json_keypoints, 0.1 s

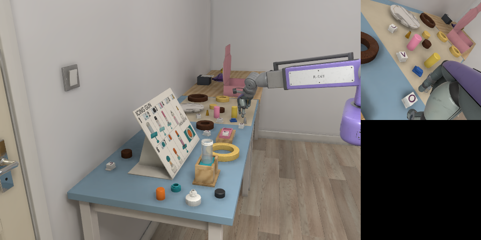R 636 -251 94, 1 1 -100, 57 -82 0, 19, tips 15 21 122, 15 74 123, 6 36 87, -9 31 78, -18 32 70. Base. Camera 137 1299 597, 47 -83 -32, -87 -49 -2
{"arm": {"points": [634.6, -251.6, 214.4, 624.9, -234.8, 94.4, 647.0, -266.5, 94.4], "thumb": [15.0, 21.1, 122.2], "index": [15.0, 73.7, 122.9], "middle": [6.4, 35.8, 87.1], "ring": [-8.6, 31.2, 78.4], "little": [-18.2, 31.8, 70.2]}, "base": [0.0, 0.0, 0.000]}

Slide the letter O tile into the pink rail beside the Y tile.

{"arm": {"points": [634.1, -269.2, 204.7, 628.7, -250.9, 84.7, 640.4, -287.2, 84.7], "thumb": [15.0, 21.2, 122.2], "index": [14.8, 73.7, 122.8], "middle": [6.5, 35.6, 86.5], "ring": [-8.6, 31.1, 78.0], "little": [-18.0, 32.0, 70.7]}, "base": [-0.2, 0.0, 0.000]}
